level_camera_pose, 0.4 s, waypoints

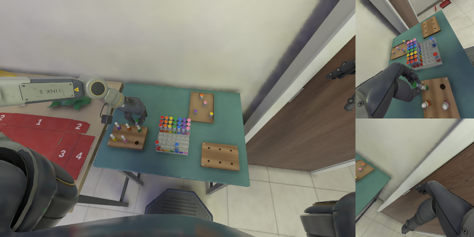R 466 338 298, 0 100 0, 12 0 99, 96, tips 15 -12 123, 21 106 124, 4 106 125, -13 107 122, -28 104 102. L -176 571 329, -15 99 -4, -95 -15 -27, 8, tips 15 -35 124, 24 -57 125, 6 -58 126, -10 -43 56, -22 -42 51. Base. Head 7 59. Camera 1548, 0 86 51, 100 0 0
R616584325500600500512500599096t500500500i500500500m500500500r500500500l500500500 L456643332485599496405485473008t500500500i500500500m500500500r500500500l500500500 B500500500 E500500

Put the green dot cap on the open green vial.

L456647332485599496409484462000t502481493i498509496m500510495r500501500
